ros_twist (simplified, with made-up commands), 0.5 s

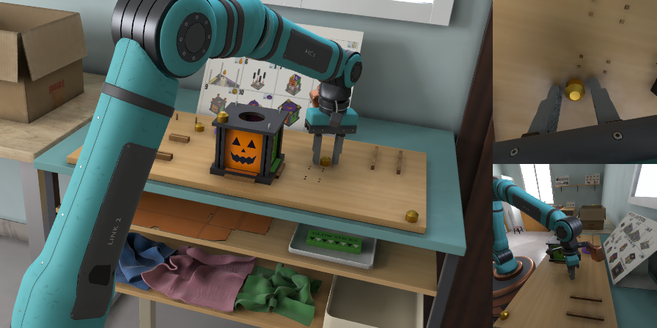R 809 -261 34, 0 0 -100, -48 88 0, 37. Camera -422 -457 607, 86 27 -44, 33 -94 7

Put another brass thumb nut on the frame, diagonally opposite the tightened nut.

twist: {linear: {x: 0.000, y: 0.003, z: 0.025}, angular: {x: 0.00, y: 0.01, z: 0.02}}
gripper: {position: 0.000}
